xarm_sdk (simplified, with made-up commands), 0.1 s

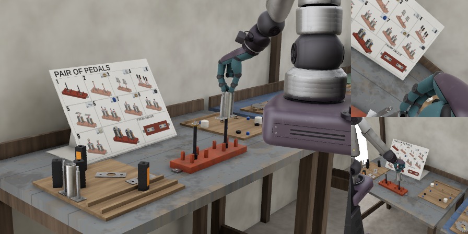R 340 -220 1012, 6 -2 -100, 94 -32 7, 6, tips 15 36 124, 24 58 125, 6 57 124, -10 40 66, -21 39 60. Base. Camera -82 1117 1261, 40 -89 -24, -91 -41 1
arm.set_servo_cartesian([340.0, -220.0, 1012.5, 176.1, 0.1, 71.2])
arm.set_gripper_position(54)
arm.move_thumb(14.8, 36.0, 124.3)
arm.move_index(23.7, 57.6, 125.4)
arm.move_middle(6.1, 56.7, 124.0)
arm.move_ring(-9.9, 40.4, 65.7)
arm.move_little(-21.1, 39.4, 59.8)
base.move(0.0, 0.0, 0.0)

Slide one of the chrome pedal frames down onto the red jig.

arm.set_servo_cartesian([338.1, -218.0, 991.9, 176.6, 0.4, 70.3])
arm.set_gripper_position(62)
arm.move_thumb(15.0, 35.8, 124.7)
arm.move_index(23.7, 57.6, 125.5)
arm.move_middle(6.5, 58.1, 125.7)
arm.move_ring(-9.6, 40.3, 65.7)
arm.move_little(-21.4, 39.4, 59.9)
base.move(0.0, -0.1, 0.0)
